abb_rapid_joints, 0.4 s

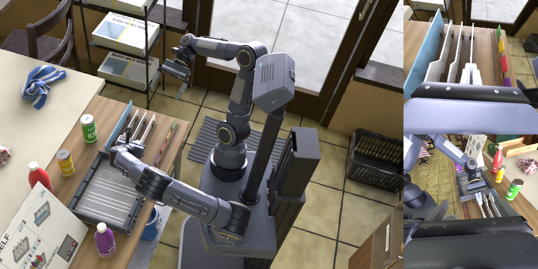R joints 40 -5 -2 105 44 89 66, 353 -296 1104, 39 80 -46, 89 -45 -3, 110. L joints -14 59 18 83 28 41 79, 453 -186 885, -20 -77 -61, -97 25 0, 3. Torso joints 455. Base. Camera 247 911 2383, -3 -62 -79, -100 -5 8
T_ROB_R: MoveAbsJ [40.0,-5.1,-2.1,105.2,44.4,89.2,66.2], vmax, fine, tool0;
T_ROB_R: g_MoveTo 110.0;
T_ROB_L: MoveAbsJ [-14.2,58.9,17.8,83.2,28.3,41.3,79.1], vmax, fine, tool0;
T_ROB_L: g_MoveTo 3.5;
Set_torso [454.7];
Set_base [0.0,0.0,0.0];

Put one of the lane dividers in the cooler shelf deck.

T_ROB_R: MoveAbsJ [40.1,-5.1,-2.1,105.3,44.4,89.1,66.1], vmax, fine, tool0;
T_ROB_L: MoveAbsJ [-15.0,54.9,18.5,84.3,27.7,41.4,83.8], vmax, fine, tool0;
T_ROB_L: g_MoveTo 0.1;
